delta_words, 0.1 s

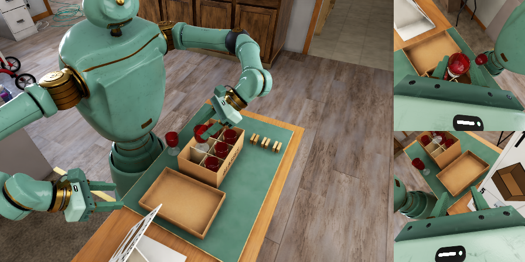R -237 572 352, 66 65 38, 50 0 -86, 53. L -4 550 565, -73 66 -19, -26 -1 96, 48. Base. Camera 759, -3 70 71, 100 4 0

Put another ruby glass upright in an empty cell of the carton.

R right 0 L left 13 down 10 near 1 close 10 B500500500
